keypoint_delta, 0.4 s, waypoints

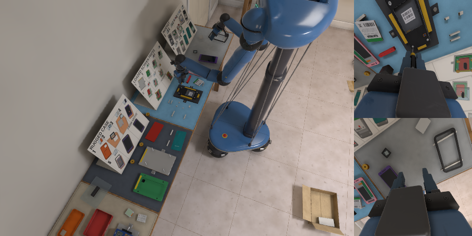R 243 1373 1611, -27 93 24, 65 -1 76, 50. L -25 1422 1192, 0 100 0, -86 0 -52, 16. Base. Camera 1518, -3 85 52, 100 4 0

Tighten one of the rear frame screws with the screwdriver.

R500500500 L501507500510499513488500485 B500500500
